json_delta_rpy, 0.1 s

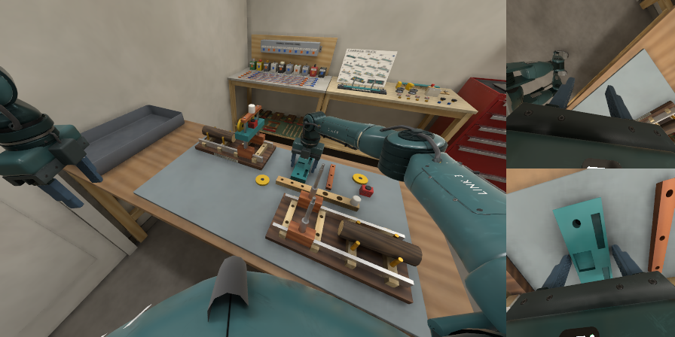R 626 -272 31, 0 0 -100, -52 -85 0, 76. L 378 319 240, 0 0 -100, 100 -1 0, 58. Base. Camera 112 -8 511, 73 -7 -67, -10 -100 0

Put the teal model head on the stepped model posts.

{"right": {"position": {"x": 0.0, "y": 0.4, "z": -0.1}, "rotation": {"roll": 0.0, "pitch": 0.1, "yaw": -0.5}, "grip": 0.45}}
